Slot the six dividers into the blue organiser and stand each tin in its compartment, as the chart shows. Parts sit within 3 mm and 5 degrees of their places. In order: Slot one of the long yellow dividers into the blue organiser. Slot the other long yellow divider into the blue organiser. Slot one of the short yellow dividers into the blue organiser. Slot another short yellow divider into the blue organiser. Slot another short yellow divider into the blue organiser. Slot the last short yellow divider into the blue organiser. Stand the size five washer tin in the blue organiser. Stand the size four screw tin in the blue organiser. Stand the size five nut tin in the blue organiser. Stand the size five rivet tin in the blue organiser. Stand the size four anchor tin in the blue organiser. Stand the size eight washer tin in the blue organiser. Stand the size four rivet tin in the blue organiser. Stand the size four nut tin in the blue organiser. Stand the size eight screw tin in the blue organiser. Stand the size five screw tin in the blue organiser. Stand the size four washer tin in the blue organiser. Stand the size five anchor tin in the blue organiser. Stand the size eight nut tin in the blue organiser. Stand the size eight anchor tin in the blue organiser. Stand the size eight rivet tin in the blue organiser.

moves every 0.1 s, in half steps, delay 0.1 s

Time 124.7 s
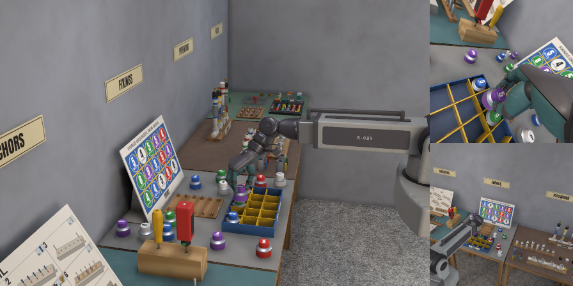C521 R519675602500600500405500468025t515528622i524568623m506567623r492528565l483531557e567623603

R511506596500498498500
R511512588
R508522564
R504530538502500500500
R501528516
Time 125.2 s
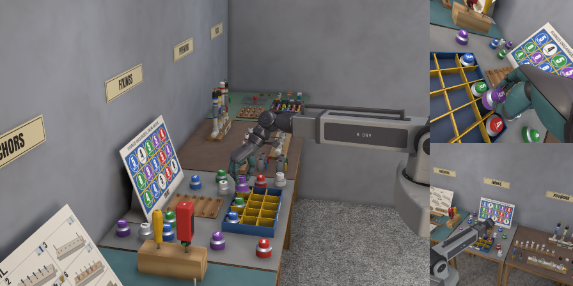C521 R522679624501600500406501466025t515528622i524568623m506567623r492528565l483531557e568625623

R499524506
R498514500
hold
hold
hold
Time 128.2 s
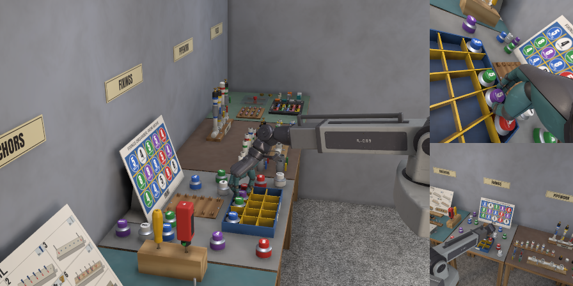C521 R522692625500600501408500460032t514524622i524572623m506570623r492528565l483531557e567637626

R487462517500512500500t501498500i500502500l500500508
R476472530498532498500i500501500r500502507l500500505
R469484544500554500500r500502506l500501508
R464494549500566500500r500501505l499501505
R462498551500572500500r499501503l499501504
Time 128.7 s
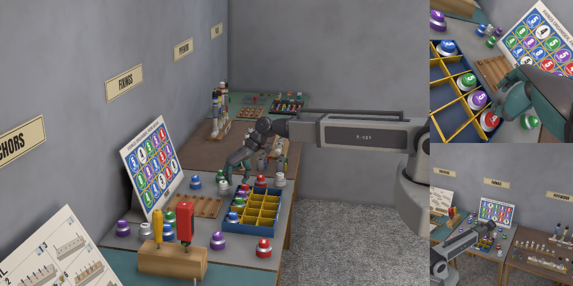C521 R517684632500600500401500489036t515522622i524573623m506573623r492530573l483531565e565631627

R460500552502574500500r499501503l500501502
R462504551502572500500l500501502
R465508546502562502500r500501502
R470514539502548502500
R479520527502528500500l500500503
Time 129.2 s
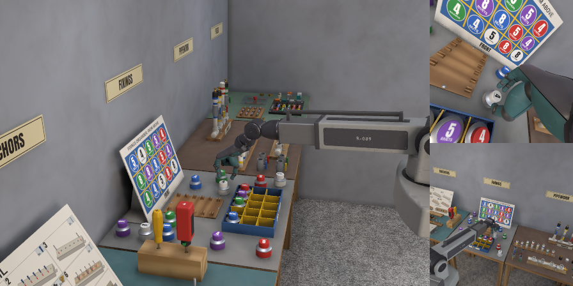C521 R507685645501600500413500549036t515522622i524573623m506573623r491531577l482533568e556631624

R489522515502512500500
R497516505l500500501
Rl501500501
R498500500500500500500
hold
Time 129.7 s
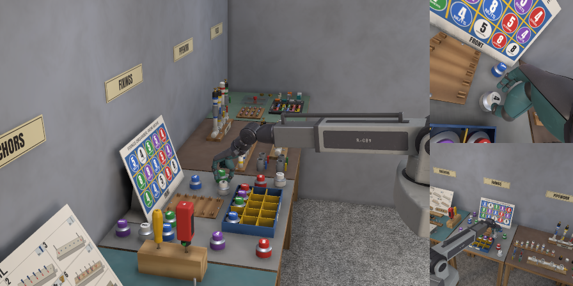C521 R505689648501600501417500556036t515522622i524573623m506573623r491532578l482532570e552635624

R498502502
R500508502
R500516502t500502500i500498500m500498500
R500524502t500505500i500495500m500494500
R498526500i500495500
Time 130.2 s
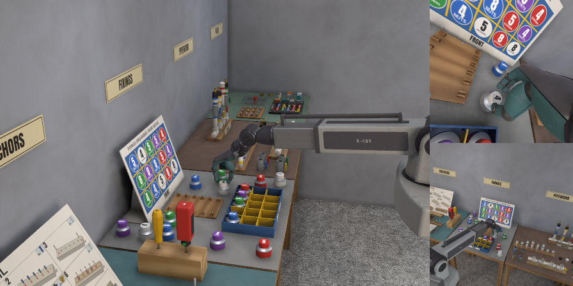C521 R505691648501600501417500556034t515523622i524572623m506572623r491532578l482532571e552636624

R498520500t500504500i500495500m500494500
R498510500t500500499i500499500m500499500
Rt500506498i499498499m500497498r500499498l500500499
R500502500t501512497i499495499m500494498r500499496l501499496
Rt501515496i499493499m500492497l502499496
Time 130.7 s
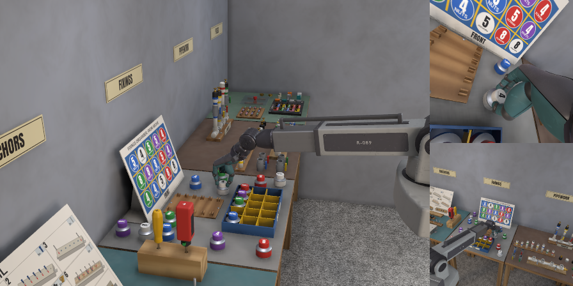C521 R505694648501600501417500556026t515526621i524567623m506568623r491531578l482532570e551639624

Rr500499496l502499496
Rt501514496i499493498m500491497r500499496l502500496
R498494502t501509498i499495499m500494498r500499496l501499496
R500482502r500499496l501499496
R500466500i499496499r500499496l501499496
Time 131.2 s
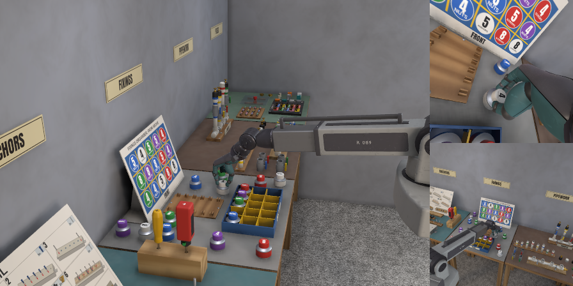C521 R505694648501600501417500556025t515527622i524567623m506567623r492530572l484531563e551639624

R498446500t501510497r500499496
R500432498i500496499r500499496l500500498
R501436487500494500500r500499496
R505452474500486500500
R507470456500468500500t501511497i499495499m499493498r500500497l500501499
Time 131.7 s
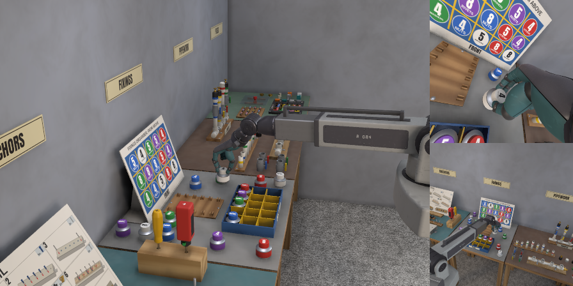C521 R505679646501600501416500554025t515527622i524567623m506567623r492528567l483530558e552627623

R509482439500450500500t501513496i499494499
R512492432500436498500t501514496i499493499m500492498r500500497
R512498432498430498500r500501497
R510500434498428500500m500492497
R510502434498428500500
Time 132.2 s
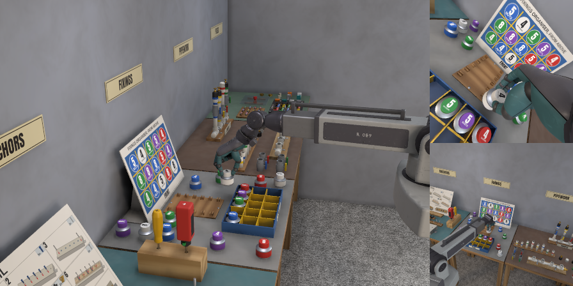C521 R509675629501600502400501505025t515527621i524566623m506567623r492528564l483531557e558623620

R510502434498428500500
R510502434498428498500
R512502434498428498500
R512502434498430498500
R511506436498436498500
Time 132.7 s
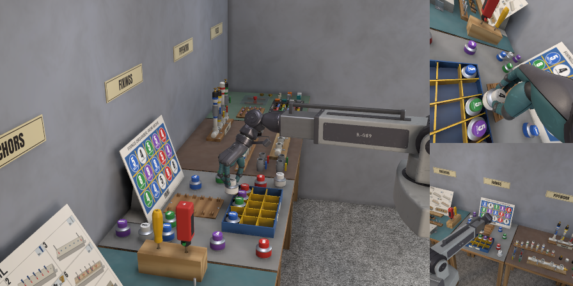C521 R513675611500600502419501442025t515527621i524566623m506567623r492529564l483531556e556623619

R510512441498446498500
R508522451498466498500
R505530464498482498500
R502530481t500512497i499495499m500494498
R501526496t500510497i499496499m500495498
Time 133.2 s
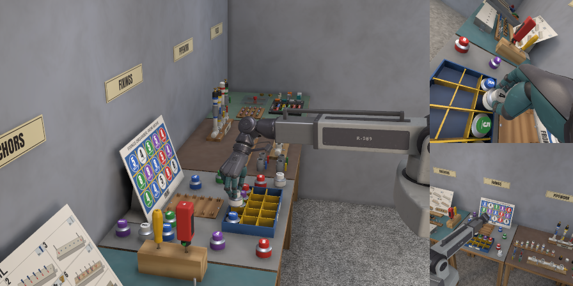C521 R515680598501600501444501417025t515527622i524566623m506567623r492529564l483531556e550627614

R500516502
hold
Rm500494498
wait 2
R500506502500504500500
R502512502500506500500
R502516502
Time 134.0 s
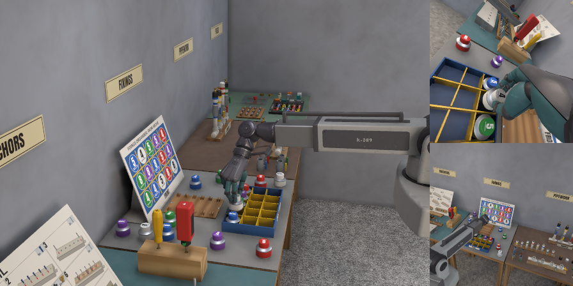C521 R515683598501600501443501418025t515527621i524567623m506568623r492529564l483531556e551630613

R500518500500502500500
R498524500
R498528500
R498528502
R500526502
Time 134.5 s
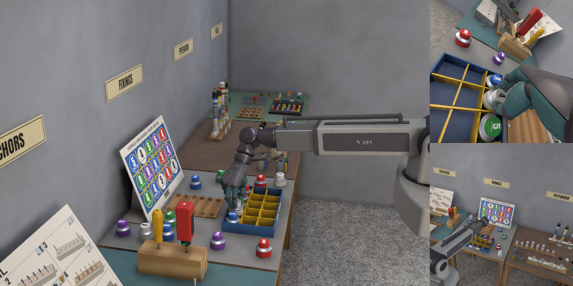C521 R516689598501600501441501419025t515527621i524567623m506568623r492529564l483531556e551635613

R500520502
R500512500
hold
R498502500
Rt501511497i499495499m500493498
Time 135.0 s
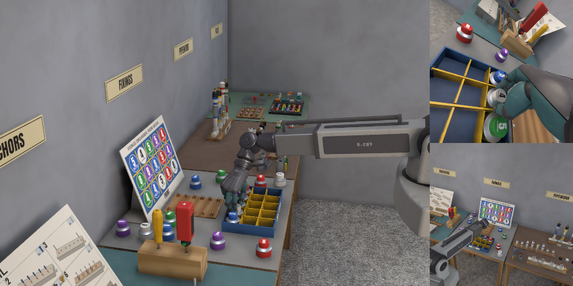C521 R516694598501600501441501419025t515527621i524567623m506567623r492529564l483531556e551638613

Rt501513497i499494499
Rt501510497i499496499m500494498
Rt500503499i500499499m500498499r500500499
R498500502t500499500i500501500m500501500r500500501l499500500
Rr499500500l499500500
Rt500499500i500501500m500501500r500500499l501500500
R500500500t500499500i500501500m500501500r500500499l501500500
R500498500t500498500i500503500m500503500
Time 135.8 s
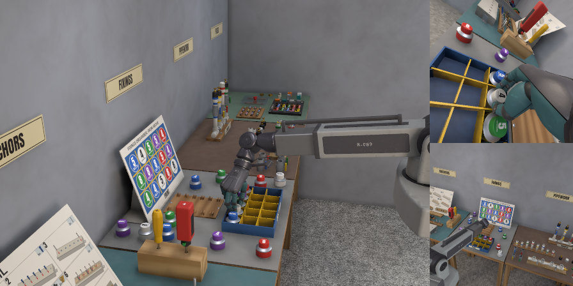C521 R516694598501600501441501419029t515525622i524568623m506569623r492529564l483531556e551638613

R500488500i500502500m500502500
R498476500i500502500m500502500r500500503l500500502
R492466500t500498500i500502500m500502500l500500509
R484464499500504500500i500502500r499501509l500500507
R458470497500516500500i500502500l500501509
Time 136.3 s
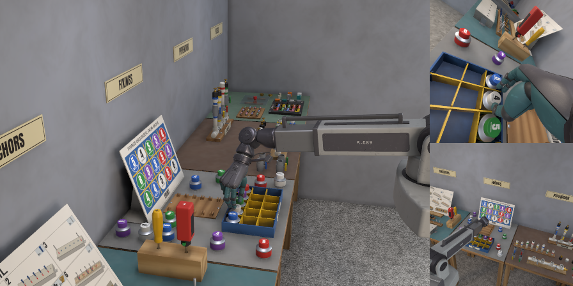C521 R515688598501600501441501420034t515523622i524572623m506572623r492529568l482530561e551634613

R431482492500528500500
R414492490500546500500r500501503l500501506
R405496488500562502500r500501503l500501502
R403498488500568502500l500501502
R403500488500568502500r500501501l500501502
